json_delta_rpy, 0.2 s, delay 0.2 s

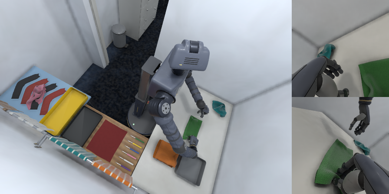R 496 -103 799, -1 26 -97, -6 96 26, 1, tips 19 36 124, 22 53 126, 4 50 126, -13 47 122, -28 49 110. L 469 154 893, 0 0 -100, -90 -43 0, 40, tips 15 -19 124, 21 -75 125, 4 -74 125, -12 -75 122, -28 -77 109. Base. Camera 48 -497 2085, -10 38 -92, 85 51 12

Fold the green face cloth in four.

{"right": {"position": {"x": 0.0, "y": 2.2, "z": 11.0}, "rotation": {"roll": -1.5, "pitch": 0.0, "yaw": 0.0}, "grip": 0.00}}
